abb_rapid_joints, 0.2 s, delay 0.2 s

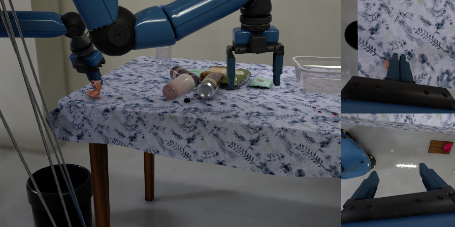R joints 10 15 99 3 -109 111, 531 -286 907, 10 3 -99, 86 -50 7, 94. L joints -13 -31 119 -21 -70 -127, 319 238 797, 37 27 -89, 59 -81 0, 5. Torso joints 711. Camera -62 -963 1145, 45 82 -34, 88 -48 1
T_ROB_R: MoveAbsJ [10.2,15.2,98.5,2.8,-108.5,110.7], vmax, fine, tool0;
T_ROB_R: g_MoveTo 94.0;
T_ROB_L: MoveAbsJ [-13.1,-30.9,118.7,-21.3,-70.5,-126.8], vmax, fine, tool0;
T_ROB_L: g_MoveTo 5.4;
Set_torso [711.4];

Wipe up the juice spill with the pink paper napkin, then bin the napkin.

T_ROB_L: MoveAbsJ [-1.8,-39.1,132.4,-17.1,-72.1,-139.9], vmax, fine, tool0;
T_ROB_L: g_MoveTo 2.3;
